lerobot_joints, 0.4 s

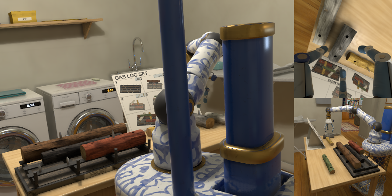R joints -90 -62 -120 59 -51 82 -112, 319 -539 114, 0 0 -100, 33 94 0, 87, tips 0 -52 146, 45 26 146, -45 26 147. Torso joints 482. Base. Camera -459 715 452, 64 -74 -20, -77 -64 -9
{"j1.pos": -90.2, "j2.pos": -61.8, "j3.pos": -119.6, "j4.pos": 59.3, "j5.pos": -50.8, "j6.pos": 82.2, "j7.pos": -111.5, "grip.pos": 62, "thumb_x.pos": 0.0, "thumb_y.pos": -51.8, "thumb_z.pos": 146.5, "index_x.pos": 45.0, "index_y.pos": 25.7, "index_z.pos": 146.5, "middle_x.pos": -44.7, "middle_y.pos": 25.8, "middle_z.pos": 146.5, "t1.pos": 482.3, "forward.pos": 0.0, "left.pos": 0.0, "turn_left.pos": 0.0}

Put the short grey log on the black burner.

{"j1.pos": -90.0, "j2.pos": -64.5, "j3.pos": -122.8, "j4.pos": 63.4, "j5.pos": -51.5, "j6.pos": 75.8, "j7.pos": -110.4, "grip.pos": 61, "thumb_x.pos": 0.0, "thumb_y.pos": -52.0, "thumb_z.pos": 146.6, "index_x.pos": 44.8, "index_y.pos": 26.4, "index_z.pos": 146.8, "middle_x.pos": -45.4, "middle_y.pos": 26.0, "middle_z.pos": 146.9, "t1.pos": 482.7, "forward.pos": 0.1, "left.pos": 0.0, "turn_left.pos": 0.0}
